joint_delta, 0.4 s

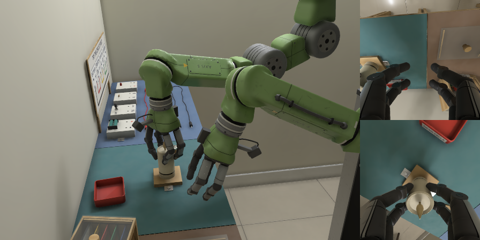R joints -14 -10 71 42 133 129 -160, 510 -95 79, 0 0 -100, 60 -80 0, 22, tips 19 -19 145, 18 19 146, -18 21 146, -18 -21 146. L joints -20 -45 68 90 140 108 67, 448 94 112, 42 -4 -91, 11 99 1, 38, tips 18 28 147, 18 -27 146, -18 -27 146, -18 27 146. Torso joints 728. Base. Camera 540 680 569, -9 -89 -44, -99 12 -5

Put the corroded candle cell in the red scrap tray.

R502490549447520474361485t499532482i501454470m501454470r501546470 L500501500499500500500499t500500500i500500501m500500501r500500501 B500500500
